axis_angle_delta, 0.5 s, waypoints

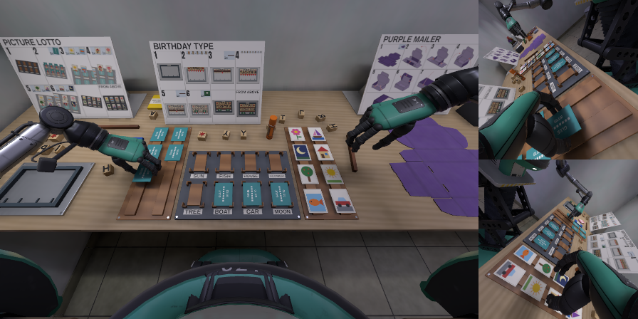R 397 -333 169, 1 0 -100, 0 100 0, 44, tips 15 17 124, 24 76 125, 6 77 125, -10 40 67, -21 39 59. L 388 302 56, 0 -1 -100, -1 100 -1, 52, tips 15 -12 124, 24 -80 125, 7 -80 125, -10 -40 60, -21 -40 54. Base. Head 0 48. Camera 127 0 494, 57 0 -82, 0 -100 0

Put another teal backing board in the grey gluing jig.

right position: 0.0 0.0 0.0; thumb: 0.0 0.1 0.1; index: 0.0 0.0 0.0; middle: 0.0 0.0 0.0; ring: 0.0 0.1 -0.1; little: 0.0 0.0 0.0
left position: -4.0 -10.4 0.0; rotation: -0.68 0.72 -0.12 0.2; gripper: 3.8; thumb: 0.0 -0.8 -0.1; index: 0.0 0.2 0.0; middle: 0.0 0.4 -0.1; ring: -0.1 -0.1 -0.1; little: 0.0 -0.1 -0.2
base: 0.0 0.0 0.0
head: 0.0 -0.1
